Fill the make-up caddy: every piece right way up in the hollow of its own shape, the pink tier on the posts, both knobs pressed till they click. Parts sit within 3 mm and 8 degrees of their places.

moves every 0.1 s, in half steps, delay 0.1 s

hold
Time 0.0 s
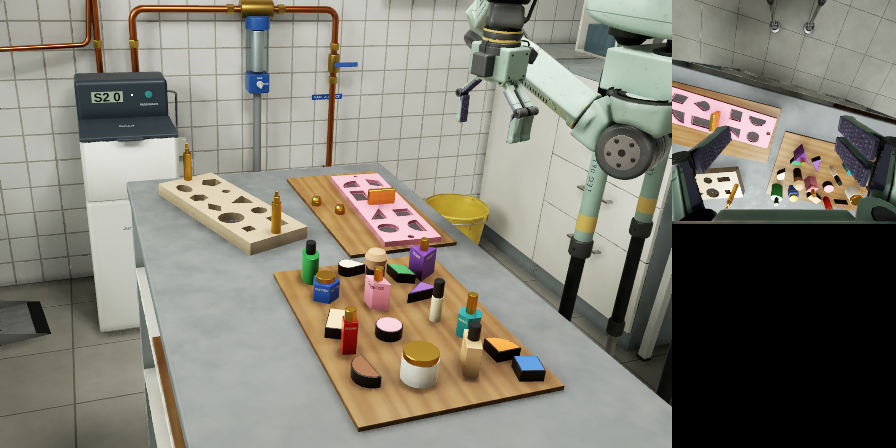C523 R574574540500600500558500419120e589546623

Re491510496
Re481524493
hold
hold
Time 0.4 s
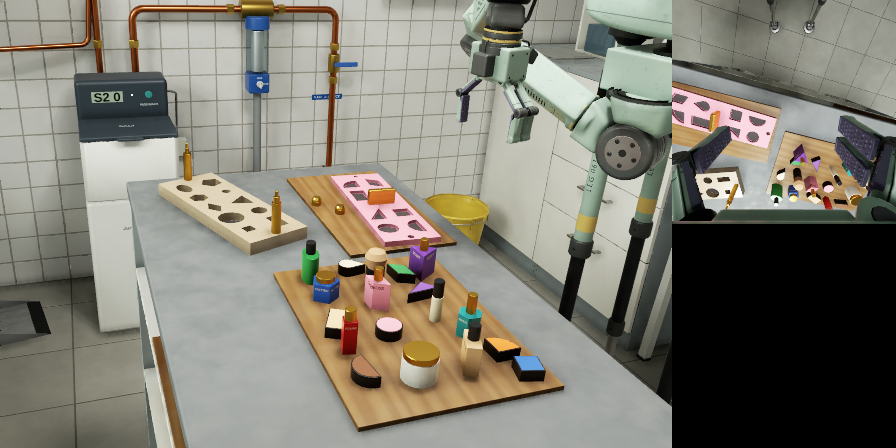C523 R574574540500600500558500419120e586549622

hold
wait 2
B503499497
B512496489
B526492476
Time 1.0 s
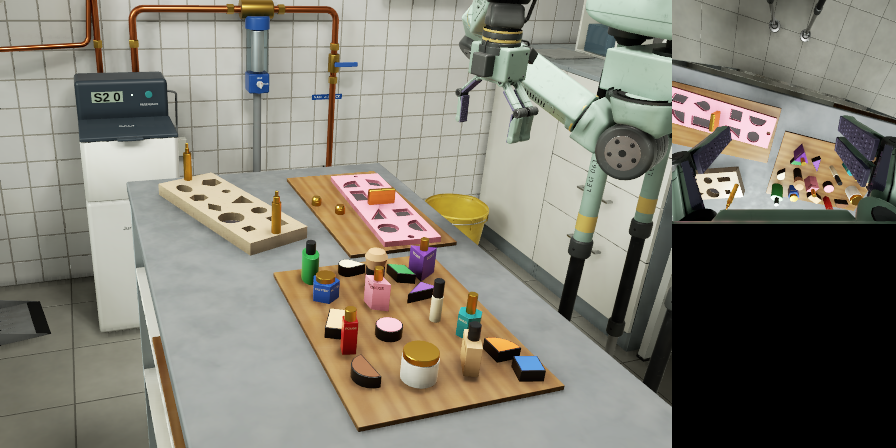C523 R574574540500600500558500419120e585549622

B540487464
B551483455
B556481450
B556481448
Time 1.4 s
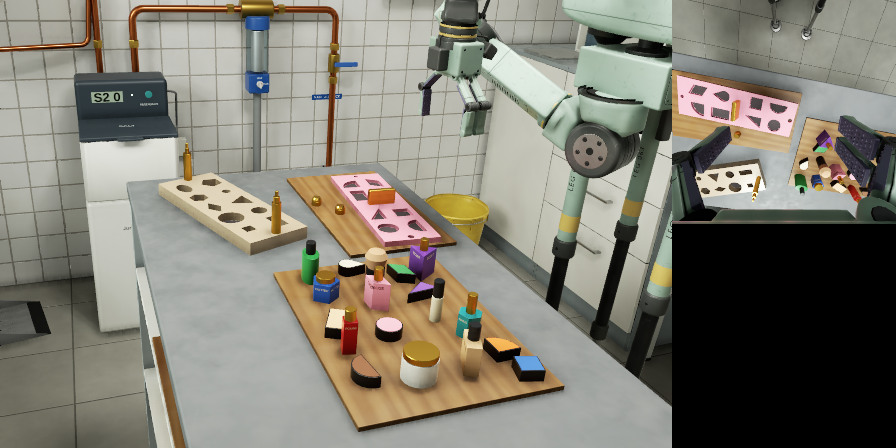C523 R549574549500600500549500413120e568549631

B553482451
B544485459
B533489470
B519494482
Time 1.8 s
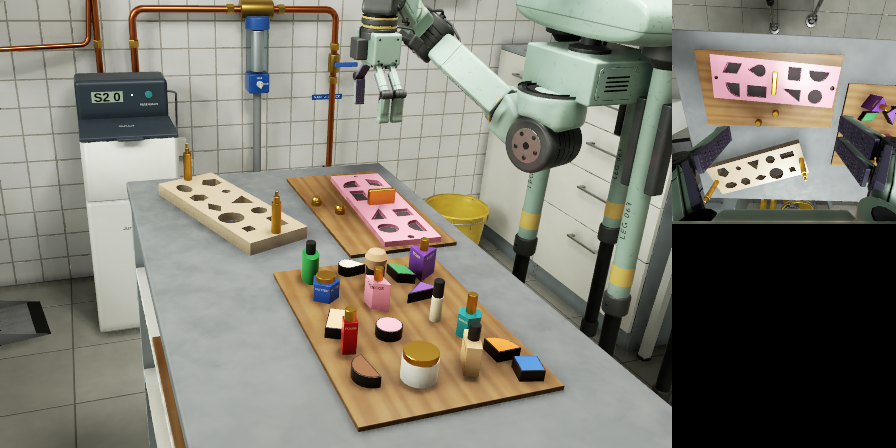C523 R520574564500600500537500407120e551549641

hold
hold
hold
hold
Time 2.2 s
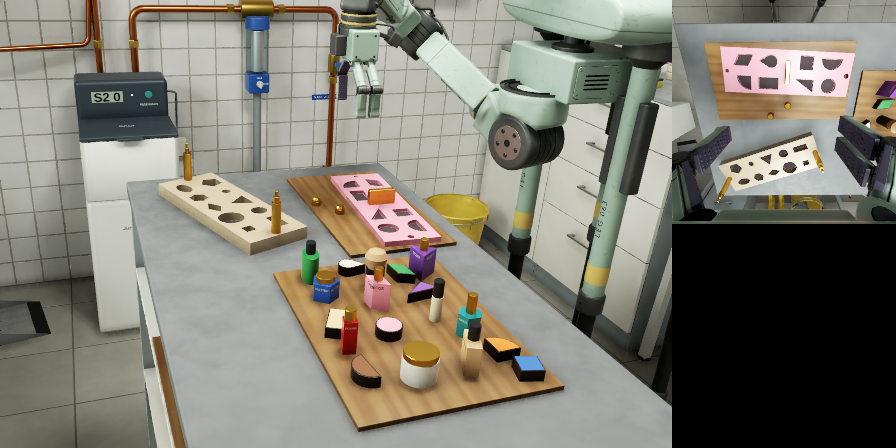C523 R517574567500600500535500406120e550549642

hold
hold
R504500480
R504500456500504500500
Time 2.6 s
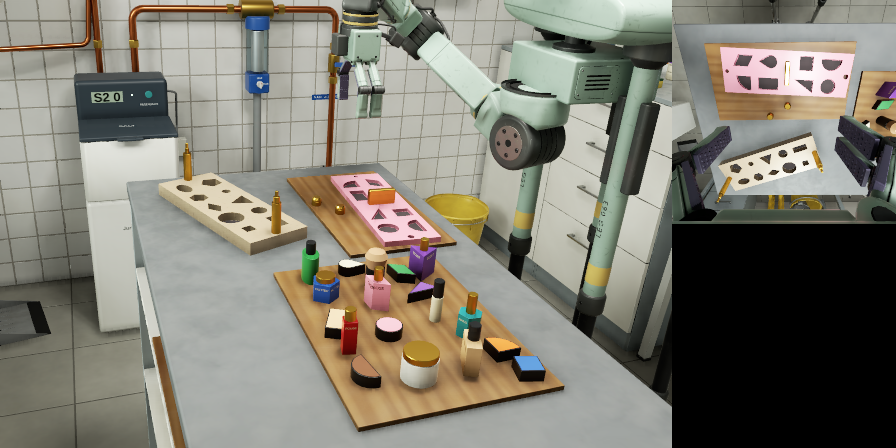C523 R517574566500600500535500406120e550549642

R507500430500512500500
R510500414500520500460
R512500403500528500460e466466431
R514500393500534500460e454478420
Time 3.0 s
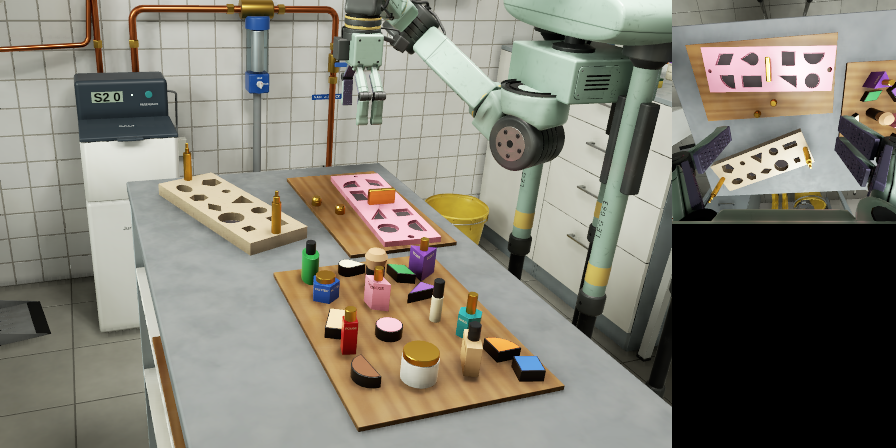C523 R519574551500600500525500403118e544542630

R512500390498536502460e441498412
R512500390498534502460e436514405
R512504390498534500460e449506401
R512508388498536500460e456506398
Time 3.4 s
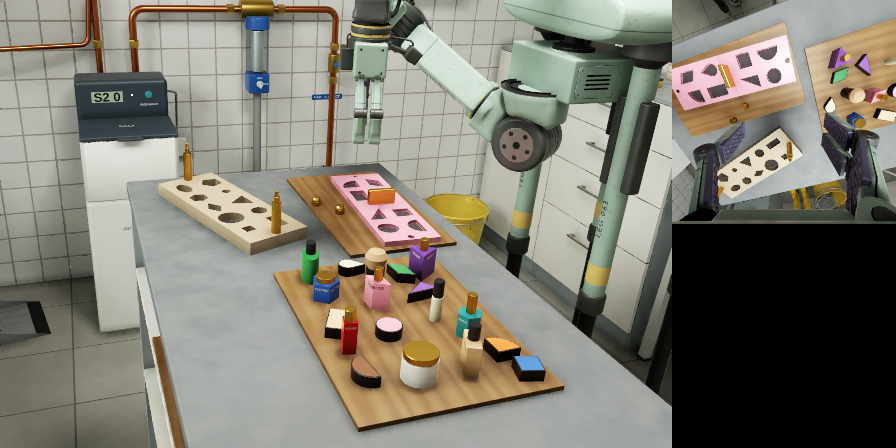C523 R521574528500600500499500400085e532542610

R512516392498536502466e467506404
R511526396498534502500e467520402
R512542403500530500500e473522412
R511558408498524500500
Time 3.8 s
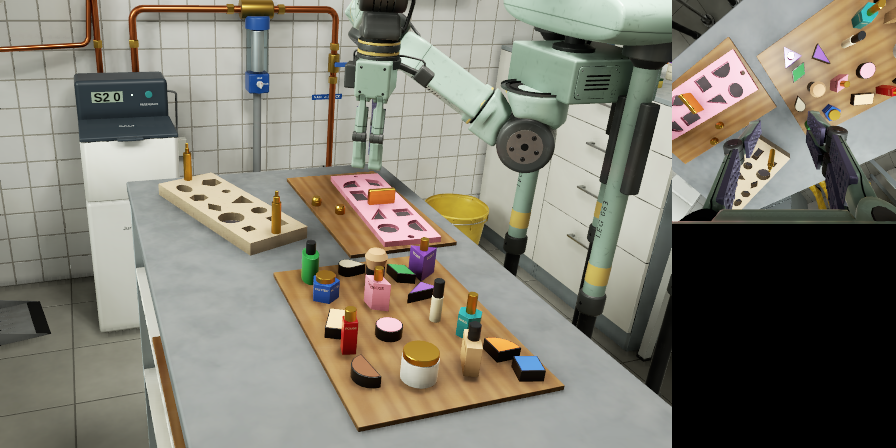C523 R524578506500600500474500403049e525545589

R507574426498516502500
R506584446498508502500
R504580468
R501570484498500500500
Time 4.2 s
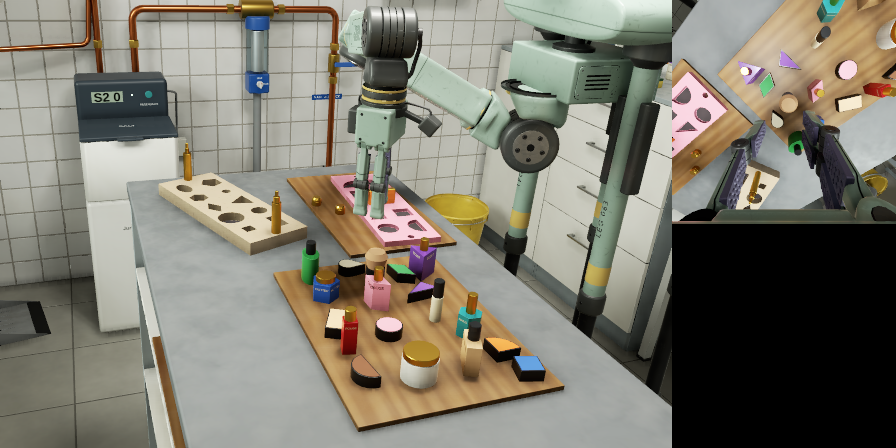C523 R525593491500600501464501407047e522550579

R499550494
R500532498
R500516500
hold
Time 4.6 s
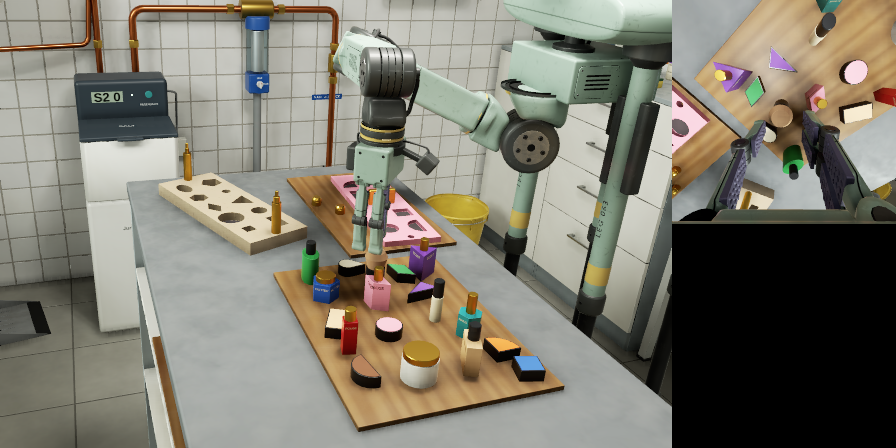C523 R526603490500600500465500406047e520553579

hold
hold
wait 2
R506512501
R510526502
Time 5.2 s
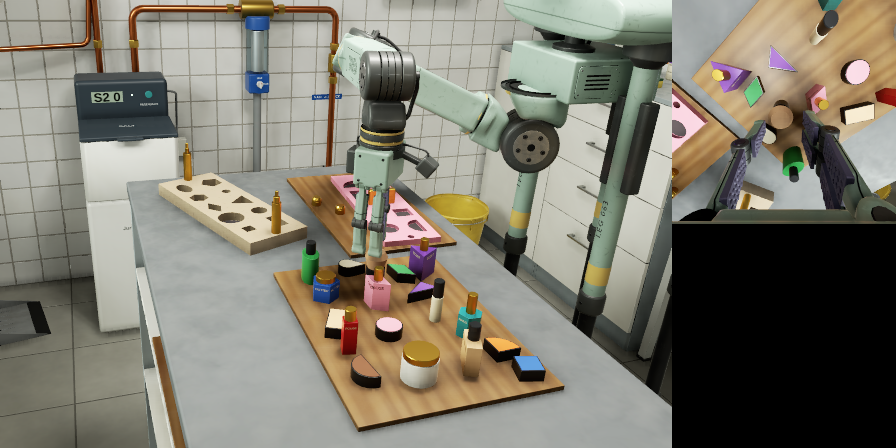C523 R526604490500600500465500406047e520554580

R508538501
R504538501
R500532500
R500522500
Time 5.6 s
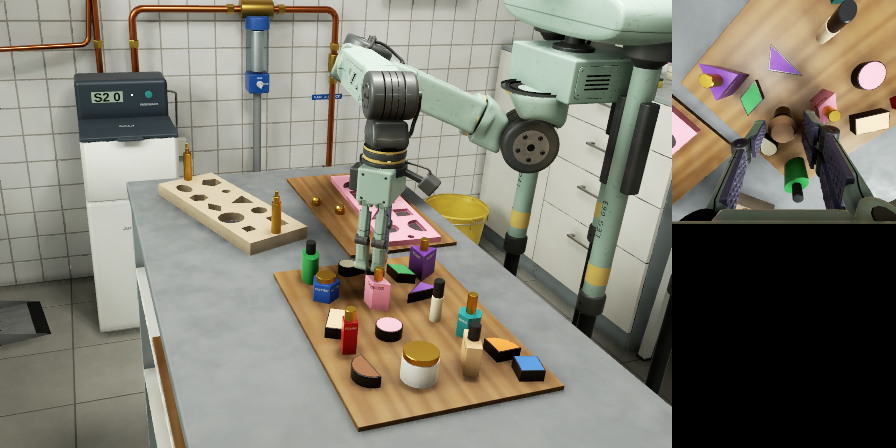C523 R527612490500600500465500406047e519557580

hold
R500504500
hold
R500500500500500500478
hold
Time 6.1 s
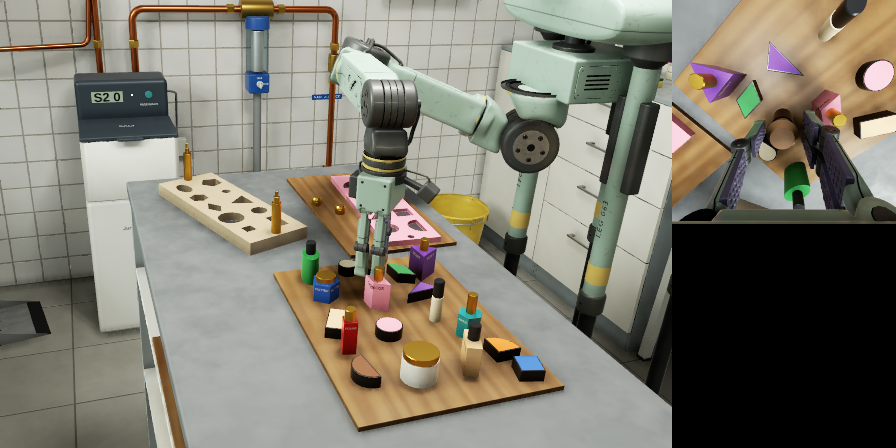C523 R527613490500600500465500406046e519558580

hold
hold
hold
hold
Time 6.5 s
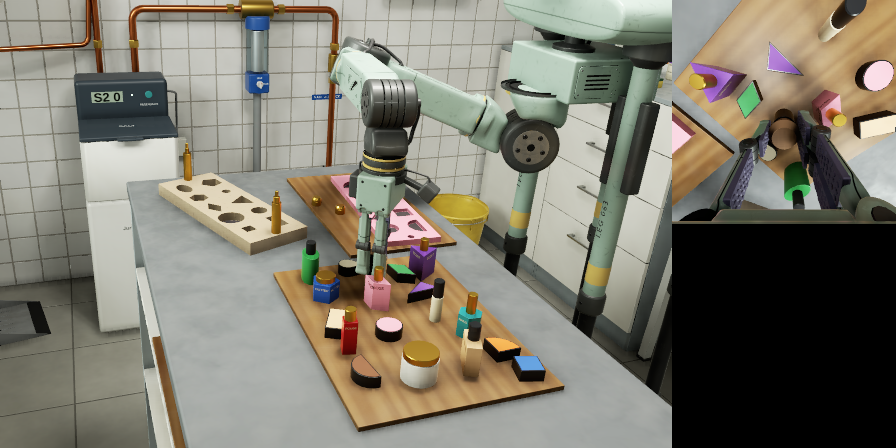C523 R527613490500600500465500406033e519558580

hold
hold
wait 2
R500480500
R498458502
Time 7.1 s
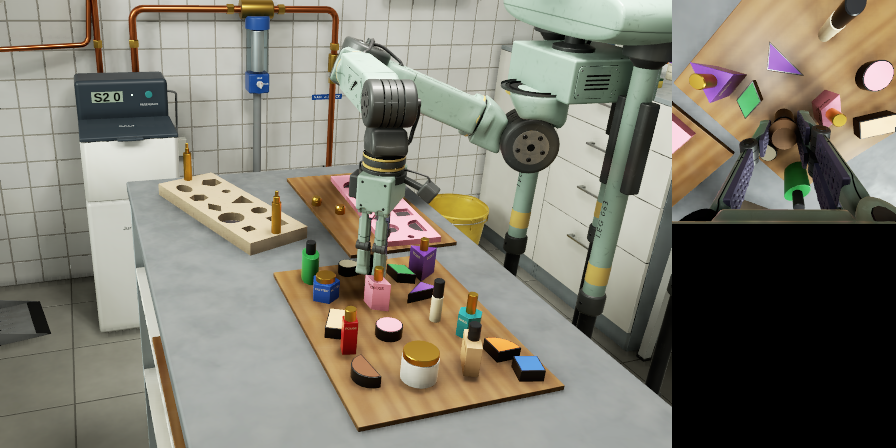C523 R527613490500600500465500406033e519557580

R492434509
R484422519
R469416535500502500500
R456424553
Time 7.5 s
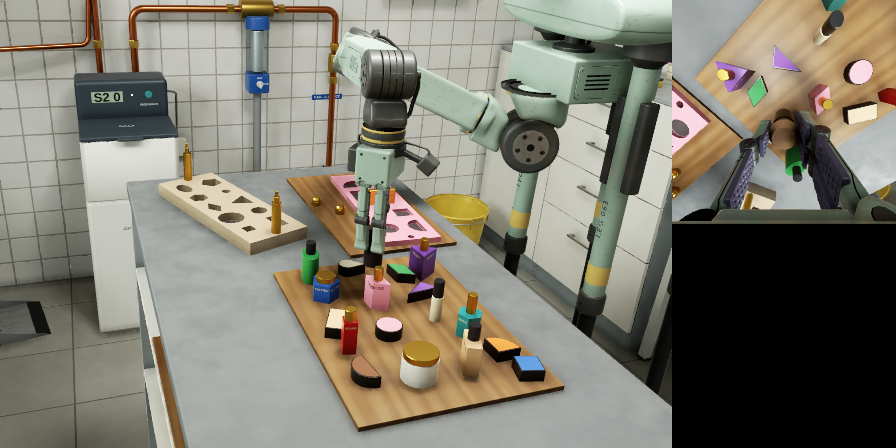C523 R525598493500600500465500406033e521551583

R445442567500504500500
R438458574502506500500
R433472579502508500500
R430482581502508500500
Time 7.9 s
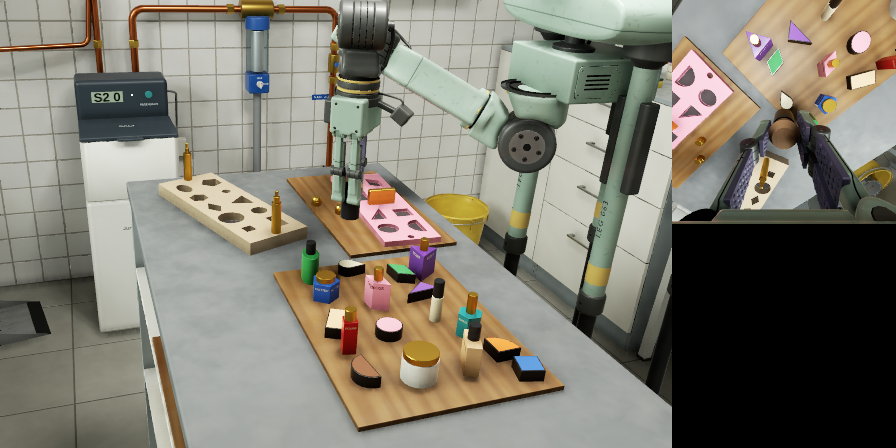C523 R513587507500600500461500408033e524549596

R430492581500508500500
R430496583500508500500
R430500583502508500500e513506551
R432500581502506500500
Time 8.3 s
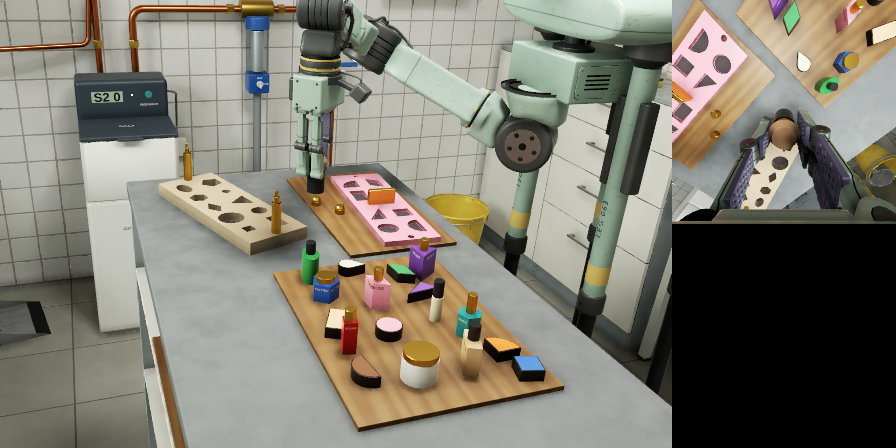C523 R498585525500600499456499410033e526552608

R430504583502508500500
R430510583500508500500
R435524578500506500500
R438540572502504502500
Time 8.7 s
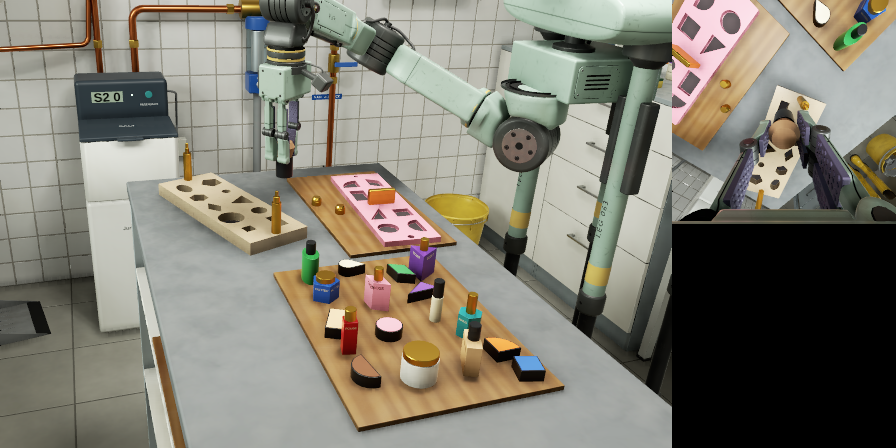C523 R483587542501600499451500413033e527555617

R454560553
R469574535
R487570516
R497552506500502500500
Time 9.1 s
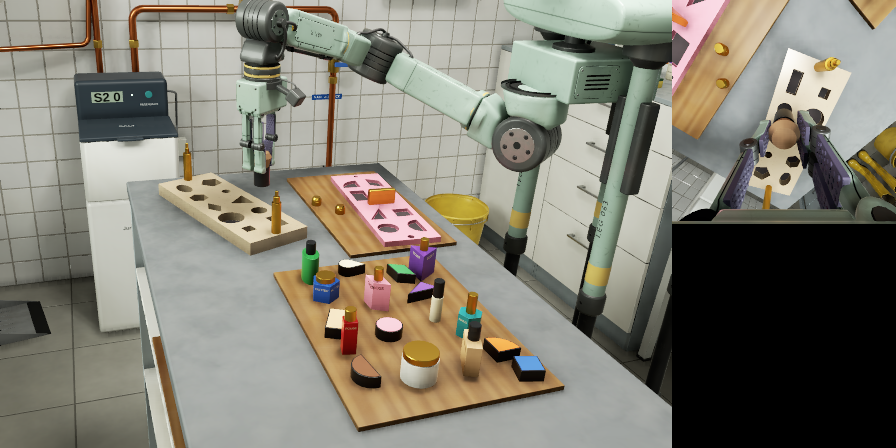C523 R475600552500600500450500413033e527562622

R500536500
R500522500
R500512500
R500506498
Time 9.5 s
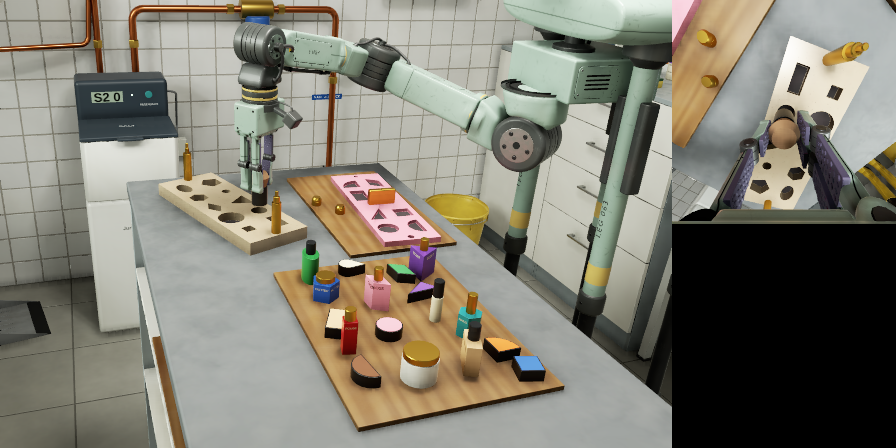C523 R475607552500600500449500414033e527565623

hold
hold
R500500500
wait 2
R501502496
R501506494
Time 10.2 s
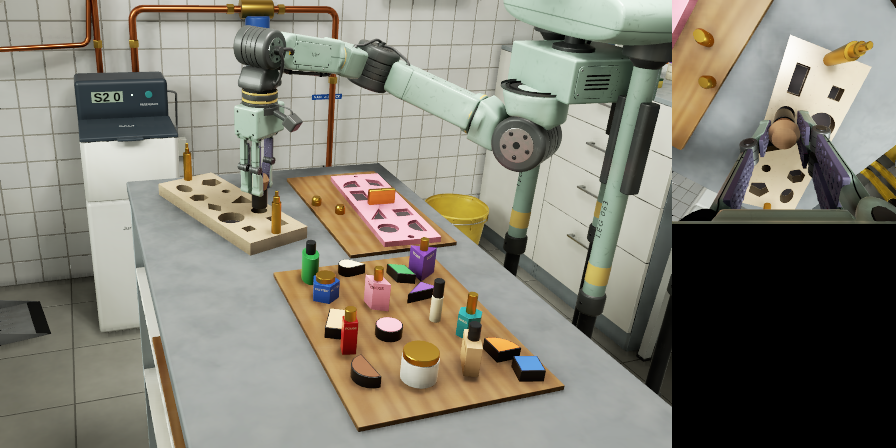C523 R474607552500600500449500414033e527565623

R501508494
R500508498
R500508500
R500510500
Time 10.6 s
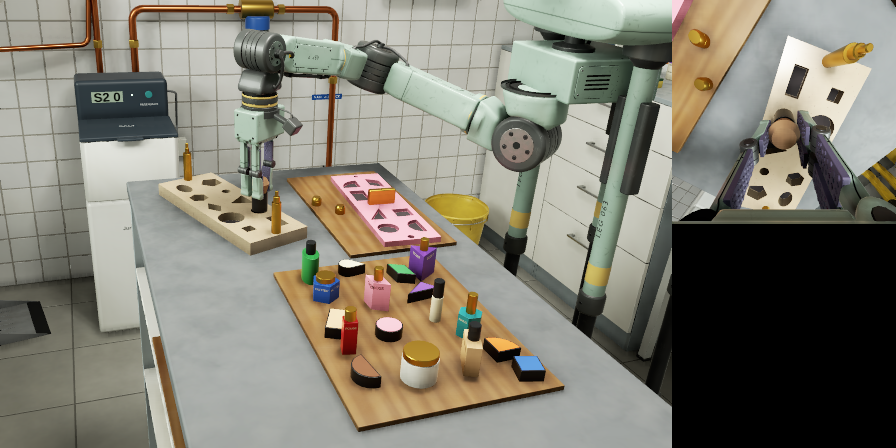C523 R475609551500600500449500414033e527566623

R500510500
R500512500
R500512500
R502510500
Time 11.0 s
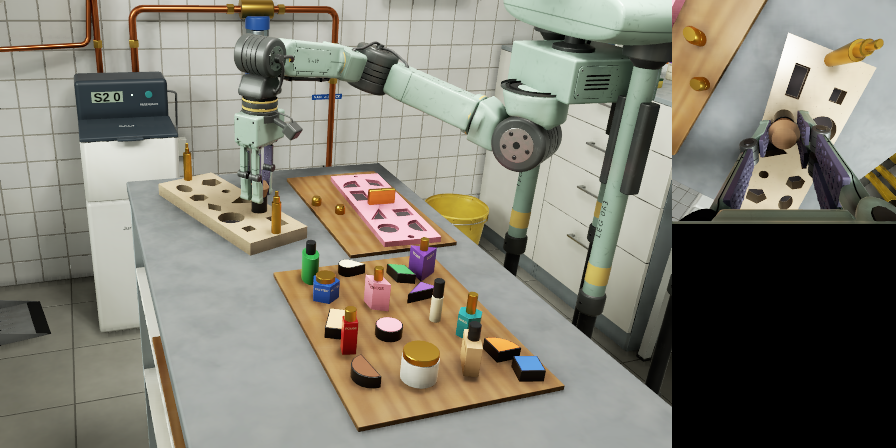C523 R474611551500600500449500414033e526567623

R502510500
R500508500
R500506500
hold
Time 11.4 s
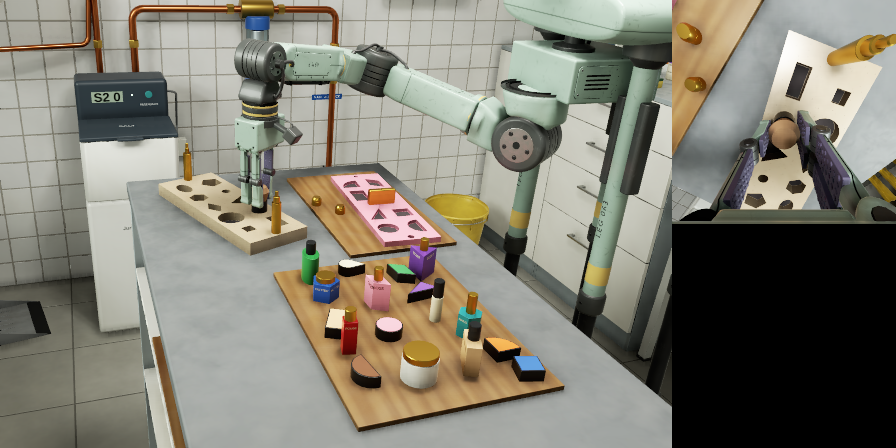C523 R475613551500600500449500414033e526568624

hold
R500500500500500500510
R500500500500500500508
hold
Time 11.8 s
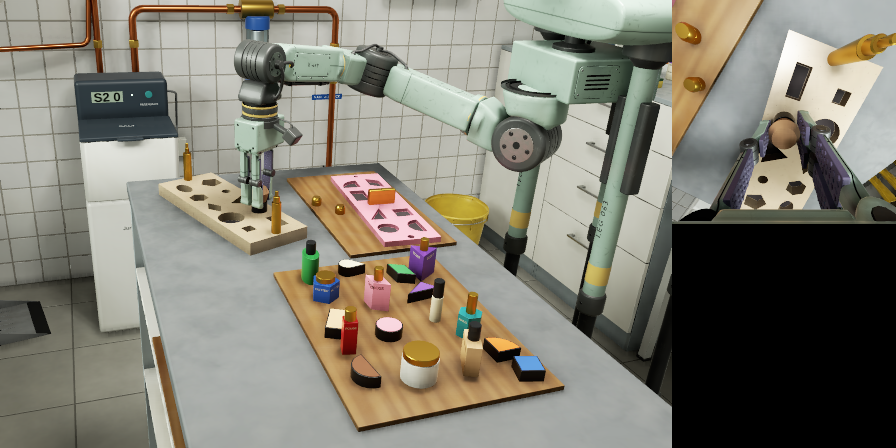C523 R475613551500600500449500414037e526568624

hold
hold
hold
hold
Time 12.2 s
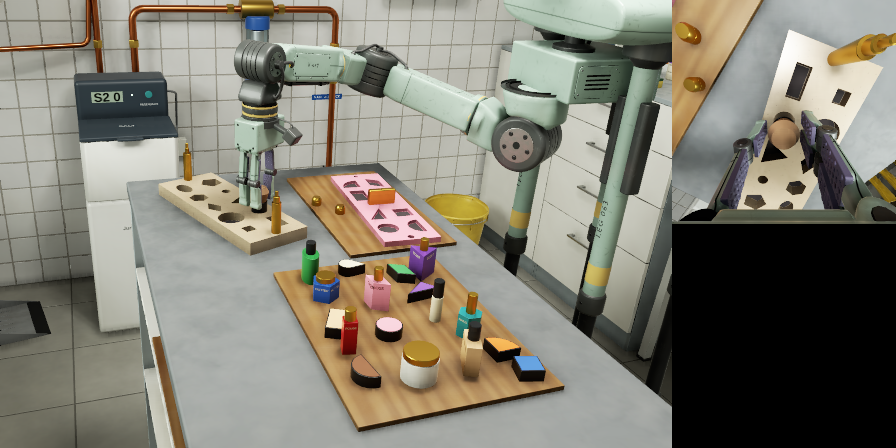C523 R475613551500600500449500414041e526568624

hold
hold
R500480500
R503456496
R509432481
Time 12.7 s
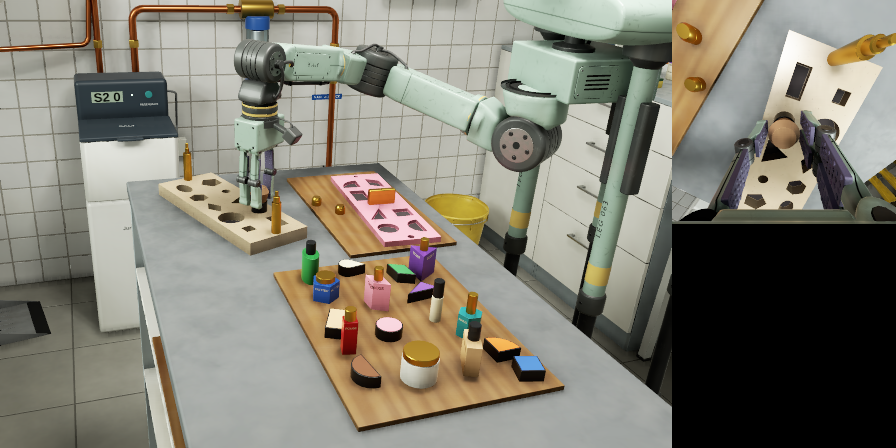C523 R475610551500600500449500414041e527566623

R517426464500504500500
R527438440500520500500
R537460421500536500485
R541478410500546500500
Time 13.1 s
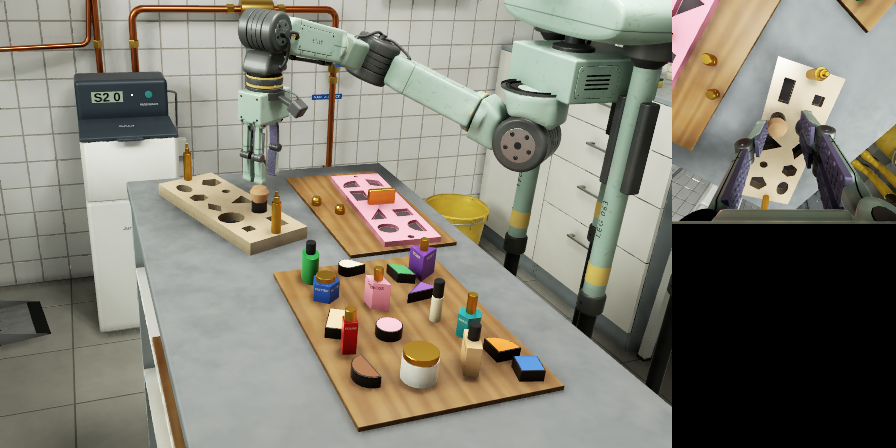C523 R479597542500600500441500419041e525558614

R541490412500552500500
R540498416500552500500
R540500416500552500500
R540504414498554500500
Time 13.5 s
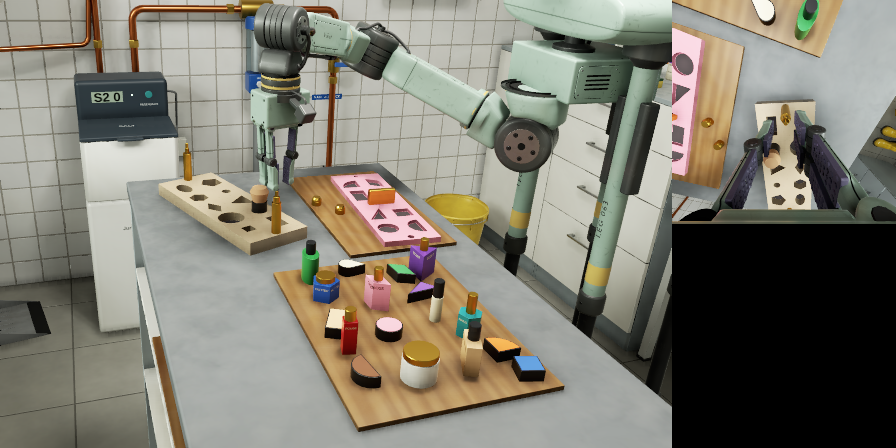C523 R488595524500600501416500446026e523553602

R540506416498554500500
R540510414498552500500e491496435
R540512414500548500500e486510430
R534520427500532500500e488514443
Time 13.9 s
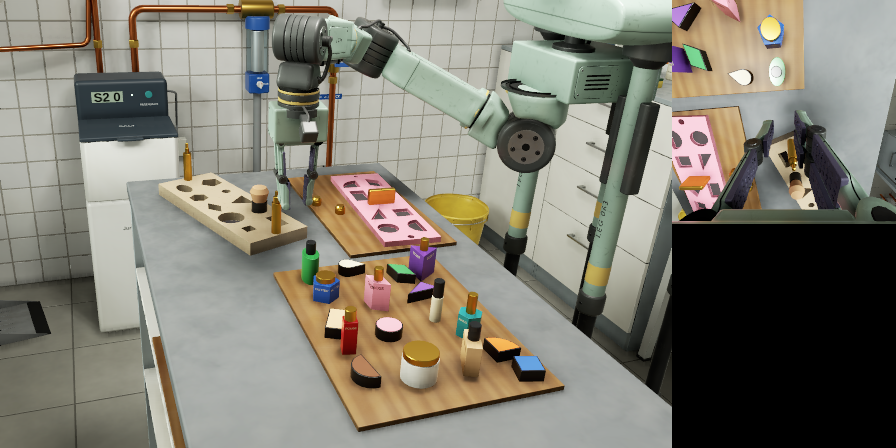C523 R496596505500600500402500481026e521552588

R529526440498518500500e492512456
R516528466
R507524483
R503514496
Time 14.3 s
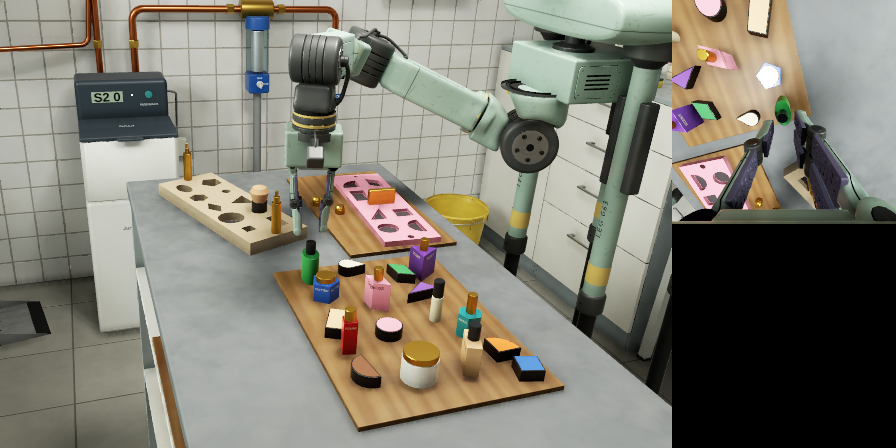C523 R501601495500600500400500493026e520554582

hold
hold
hold
R500518500
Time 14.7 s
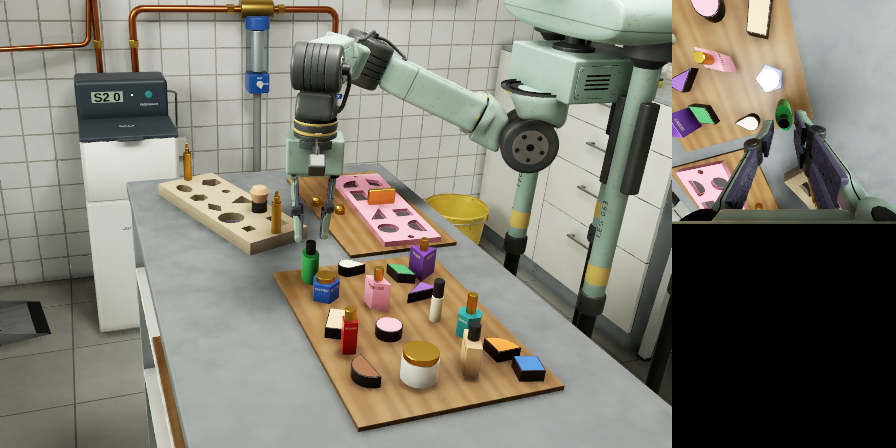C523 R501602495500600500400500493026e520554582

R500534500
R500536502
R500526502
R500514500
